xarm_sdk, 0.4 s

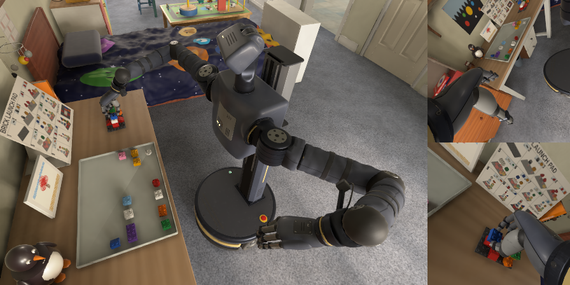R 503 -476 102, 0 0 -100, 99 -12 0, 14, tips 16 27 124, 17 67 125, 7 46 63, -10 42 56, -22 42 51. L 222 470 284, 0 0 -100, -71 70 0, 96, tips 15 12 123, 21 -106 124, 4 -106 125, -13 -107 122, -28 -104 102. Base. Camera 499 571 902, -33 -58 -74, -88 48 2
right.set_servo_cartesian([502.8, -476.4, 102.1, 180.0, -0.2, 83.4])
right.set_gripper_position(127)
right.move_thumb(16.3, 26.7, 124.0)
right.move_index(17.1, 66.5, 125.1)
right.move_middle(6.6, 45.5, 62.6)
right.move_ring(-10.4, 41.9, 56.3)
right.move_little(-22.0, 41.7, 51.1)
left.set_servo_cartesian([222.3, 470.2, 284.1, -179.8, -0.1, -134.8])
left.set_gripper_position(850)
left.move_thumb(15.1, 12.0, 123.1)
left.move_index(21.1, -105.7, 124.2)
left.move_middle(4.0, -106.2, 125.3)
left.move_ring(-12.5, -106.9, 121.6)
left.move_little(-28.1, -104.4, 102.2)
base.move(0.0, 0.0, 0.0)

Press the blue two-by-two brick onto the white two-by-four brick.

right.set_servo_cartesian([504.3, -527.3, 94.0, 179.9, -0.2, 83.6])
right.set_gripper_position(0)
right.move_thumb(20.9, 60.8, 109.9)
right.move_index(20.5, 33.5, 110.1)
right.move_middle(6.6, 45.6, 62.6)
right.move_ring(-10.6, 42.1, 56.2)
right.move_little(-21.6, 41.7, 50.9)
left.set_servo_cartesian([222.4, 470.2, 284.1, -179.8, 0.0, -134.8])
